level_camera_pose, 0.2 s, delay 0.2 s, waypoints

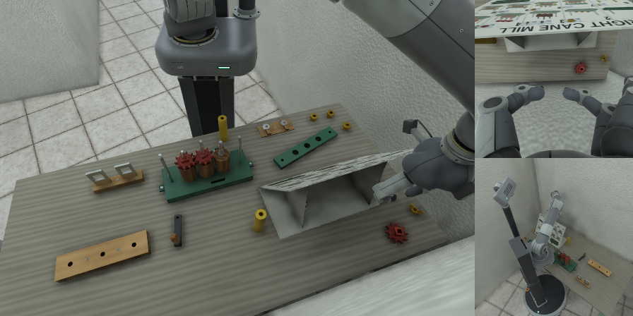R 363 500 236, -1 100 1, 98 1 21, 31, tips 0 -28 158, 30 125 157, 0 26 160, -30 124 157. Base. Camera 781, 0 83 56, 100 0 0
R591625309499600501598501521031t500500500i500500500m500500500r500500500 B500500500

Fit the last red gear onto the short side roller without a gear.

R595635305500600500597500526031 B500500501
